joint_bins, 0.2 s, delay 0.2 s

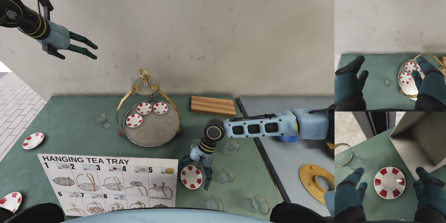R joints 86 48 -121 121 108 -57 -2, 235 -104 70, -50 28 -82, 50 87 0, 108, tips 19 -62 131, 19 62 131, -19 62 131, -19 -62 131. L joints 138 65 -122 103 -92 66 -52, 580 330 410, 65 0 -76, 0 -100 0, 108, tips 18 62 131, 19 -62 131, -19 -58 131, -19 58 131. Torso joints 682. Base. Head 0 52. Camera 128 1 635, 61 0 -79, 0 -100 0

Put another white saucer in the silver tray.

122 125 126 124 122 134 128 247 128 128 128 128 128 128 128 128 128 128 128 128 128 128 128 128 128 128 128 246 128 128 128 128 128 128 128 128 128 128 128 128 128 128 128 128 128 128
